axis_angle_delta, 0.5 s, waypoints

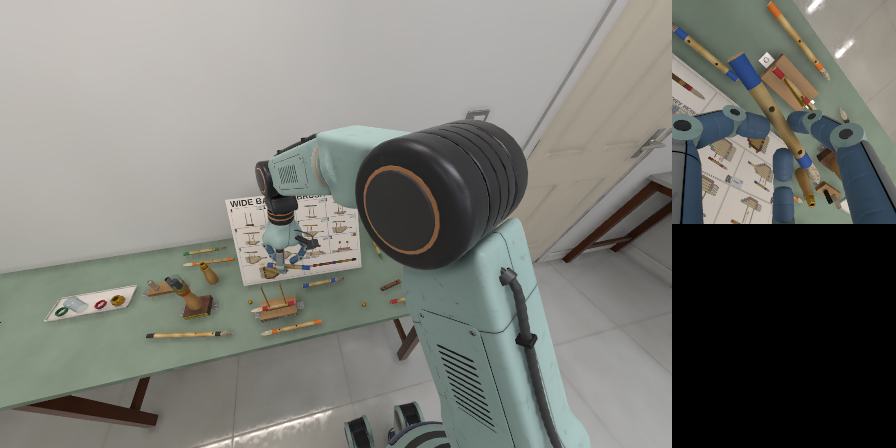R 430 247 198, -15 11 -98, -27 95 15, 20, tips 0 -21 132, 10 6 147, -19 10 132. Base. Camera 53 192 698, 70 -16 -70, -22 -98 0

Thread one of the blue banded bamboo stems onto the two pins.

position: 0.7 7.2 -1.9; rotation: 0.01 0.73 0.69 21.2; gripper: 0.5; thumb: 0.0 0.0 0.1; index: -0.7 -0.4 -0.4; middle: 0.2 0.2 0.0
base: 0.0 0.0 0.0
